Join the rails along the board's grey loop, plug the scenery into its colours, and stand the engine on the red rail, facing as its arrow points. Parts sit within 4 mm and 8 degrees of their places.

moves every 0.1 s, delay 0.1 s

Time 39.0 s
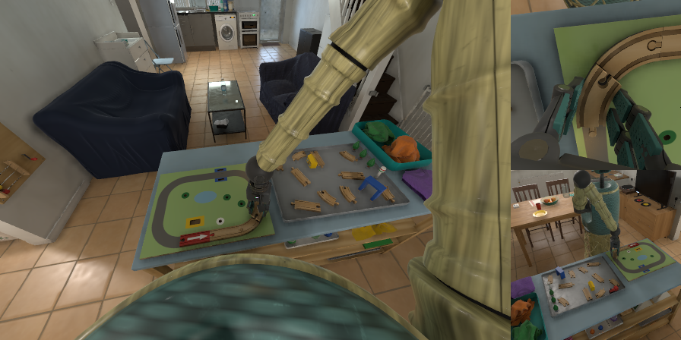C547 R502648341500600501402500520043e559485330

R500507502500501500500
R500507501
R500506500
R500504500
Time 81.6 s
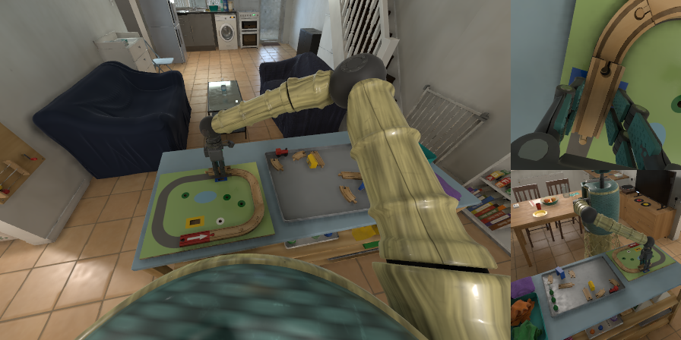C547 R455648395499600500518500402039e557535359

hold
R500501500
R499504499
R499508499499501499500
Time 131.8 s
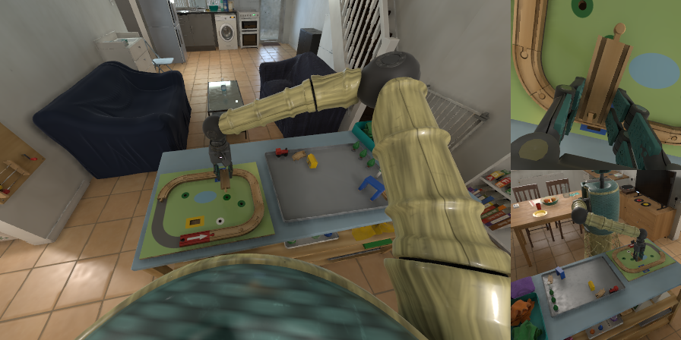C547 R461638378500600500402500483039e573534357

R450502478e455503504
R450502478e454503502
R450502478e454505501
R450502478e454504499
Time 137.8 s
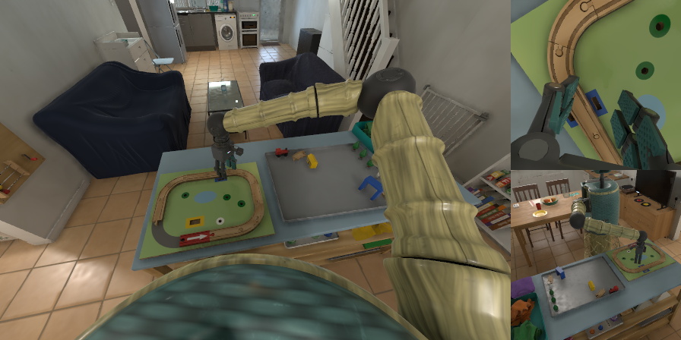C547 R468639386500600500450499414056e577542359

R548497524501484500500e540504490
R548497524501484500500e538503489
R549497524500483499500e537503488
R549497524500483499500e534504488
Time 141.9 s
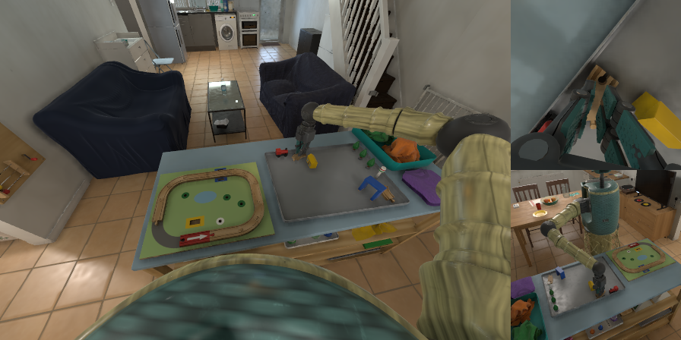C547 R561653431500600500554500416014e630561339

R497505494e502504499
R493502489e504502497
R492502488e504501497
R493502488
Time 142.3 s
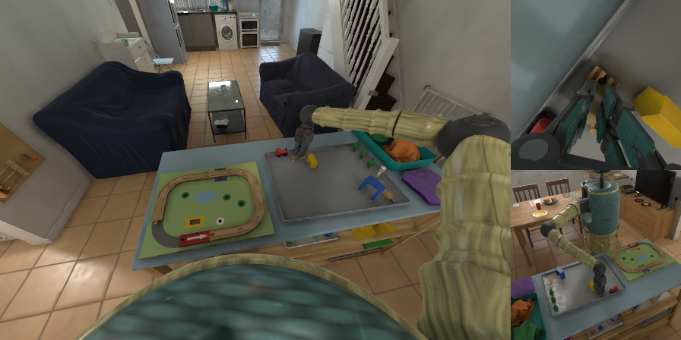C547 R559654429500600500554500416014e630561339

R493502488
R493502487
R492502487
R492502488
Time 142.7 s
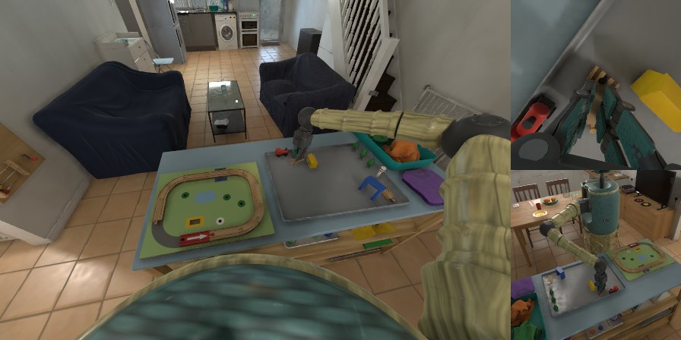C547 R556654424500600500554500416014e632560338

R492502488
R493501488e504501497
R496498492e503502498
R498493497
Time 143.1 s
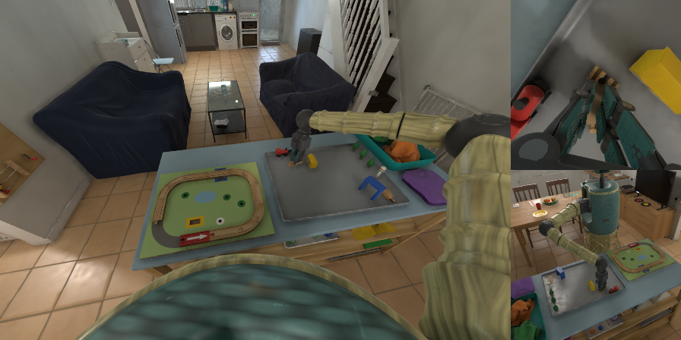C547 R553654419500600500554500416014e633559337

R499489500
R499487500
hold
R500497500
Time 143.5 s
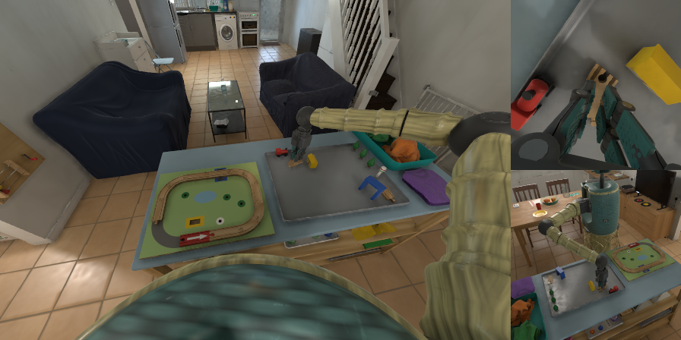C547 R553650418500600500554500416014e633558336

hold
hold
R499500500500500500540
R499500500500500500540
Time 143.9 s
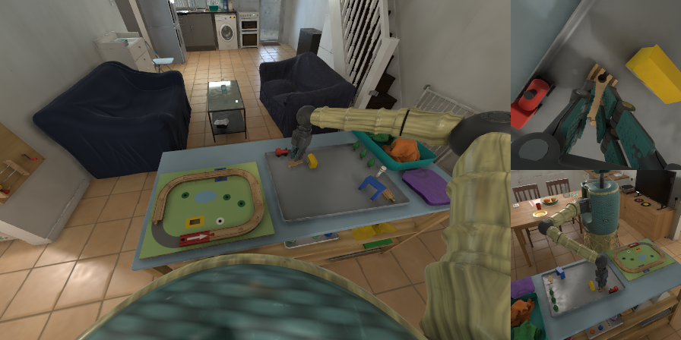C547 R553650418500600500554500416014e633557336

R500500500500500500538
hold
R500500499
R500504499
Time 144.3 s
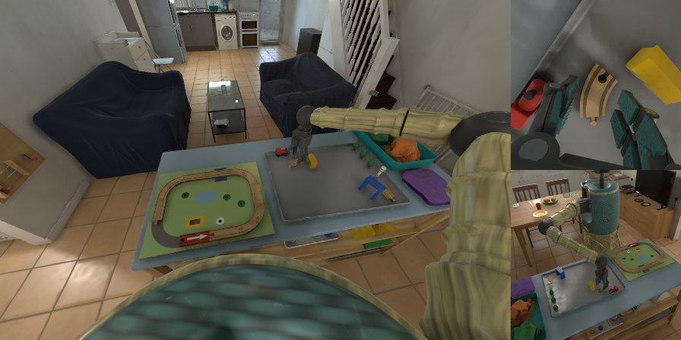C547 R553650418500600500554500416056e633557336

R500509500
R500512500
R500513500e499509502
R499510500e500508501
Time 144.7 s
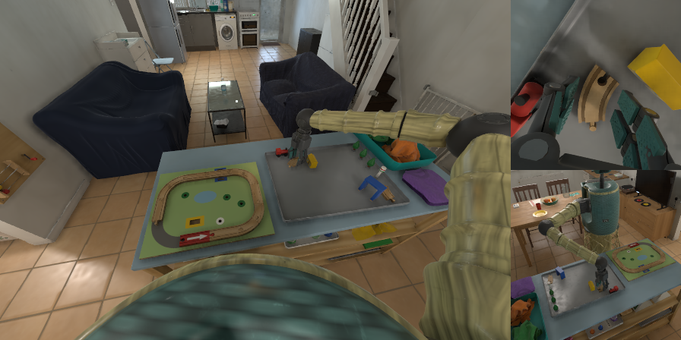C547 R553654418500600500554500416056e633558336

R499506500
R499503500
hold
hold
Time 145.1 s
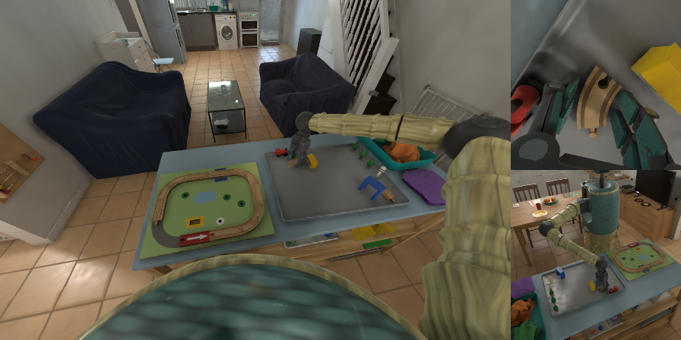C547 R553657418500600500554500416056e633561337

hold
R500499499500500500460
R500499500500500500460
R500500500500500500460
R500500500500500500490
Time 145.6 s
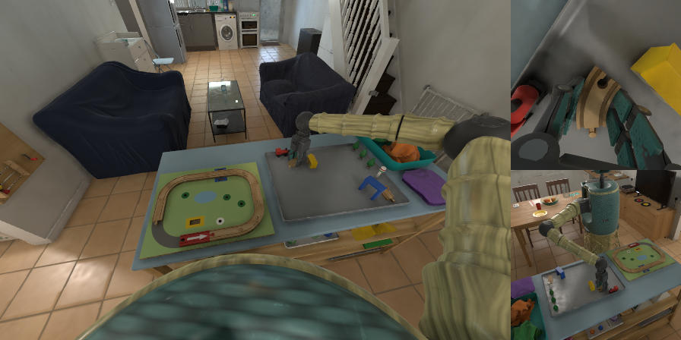C547 R553656418500600500554500416043e633561337

R499500499500500500490
R499500500500500500490
hold
R500500500
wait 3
R497489498500499500500
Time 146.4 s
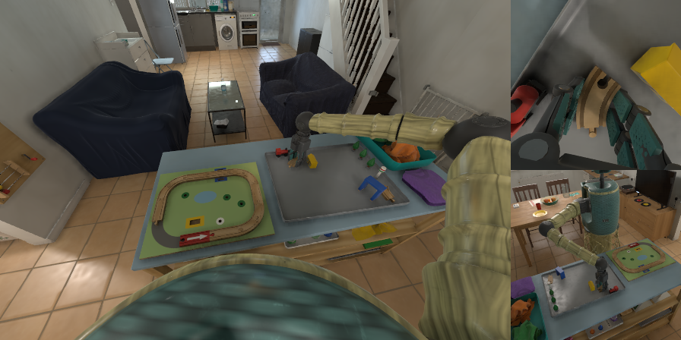C547 R553656418500600500554500416043e633561337

R493478495500498500500e501490498
R480476487500494500500e497489501
R466482478500489500500e493490504
R456489473500487499500e488493508
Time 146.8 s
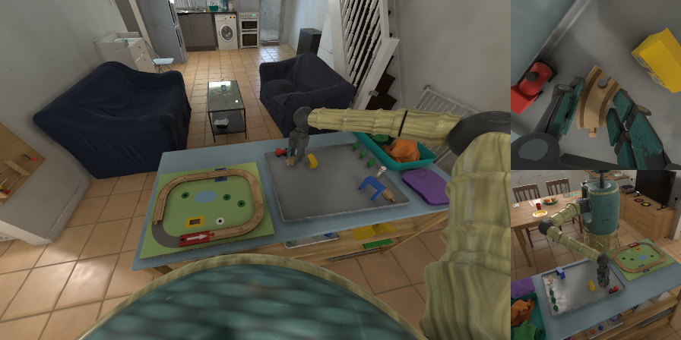C547 R547649415500600500559500420043e633557336

R453493471500486500500e484495511
R452496470499486500500e482495512
R452497469499486500500e480496513
R452498469500486500500e478499514
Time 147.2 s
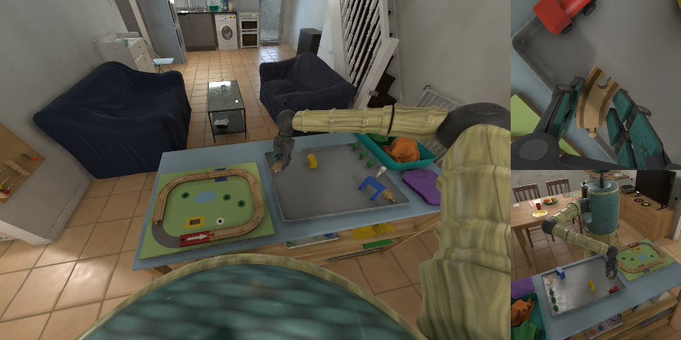C547 R527646402500600500575500434043e626554341

R452498469500485501500
R453499470499486501500
R453498470499486500500e472497515
R453498470500486500500e471501515
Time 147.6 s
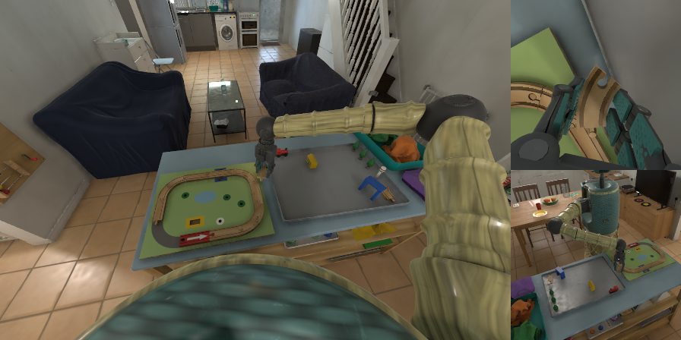C547 R507645389500600500587500451043e616553347

R453498470500486501500e468501515
R453498469500486501500e465500515
R453498469500486500500e464498514
R452498469500485500500e460499514
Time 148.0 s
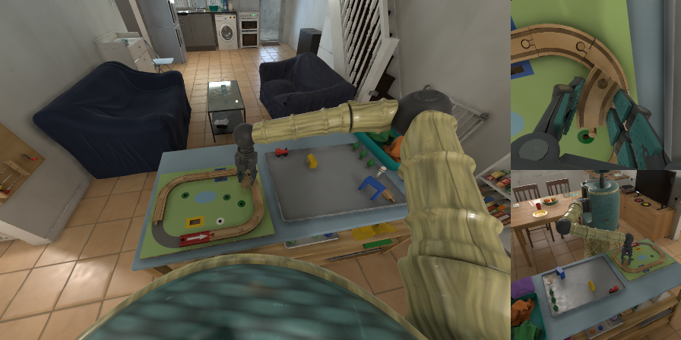C547 R486645375500600500596500471043e602552353

R452498470499486500500e460499513
R453498470499486501500e457502512
R453498470500486501500e458501510
R453498470500486501500e456503509
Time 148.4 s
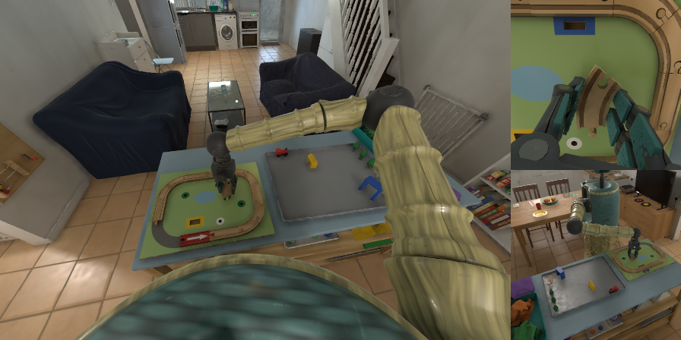C547 R466644362500600500600500492043e584552359

R453498470500486500500e455503508
R453498470500486500500e453503506
R452499469500485501500e452503504
R453498469500485501500e450501501
